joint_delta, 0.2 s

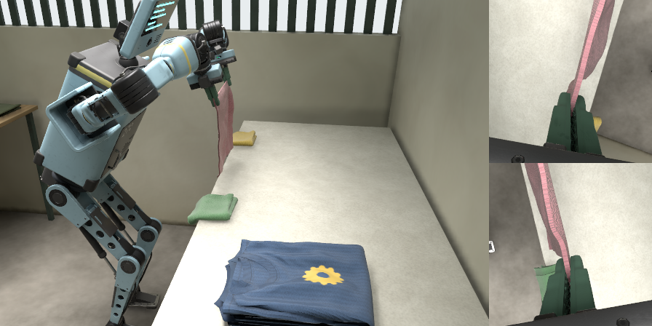R joints 148 38 -86 111 107 -86 -16, 462 -108 1137, 28 20 -94, 96 0 29, 3. L joints 132 41 -65 113 99 -105 -17, 461 162 1137, 29 -12 -95, -96 0 -29, 3. Torso joints 384. Base. Camera 729 -1481 1540, -11 90 -41, 99 12 0

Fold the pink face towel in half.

R482501492502495510496497 L505511462502506529493497 B500500500
